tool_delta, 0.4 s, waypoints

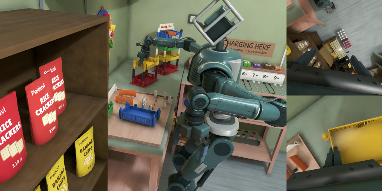R 16 586 1824, -24 96 16, 53 -1 85, 2. L 198 536 710, -1 100 0, 64 1 -77, 110. Base. Camera 1580, 3 42 91, 100 -7 0

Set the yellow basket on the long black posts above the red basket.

R504500503500500500498 L501500500500501500500 B500500500
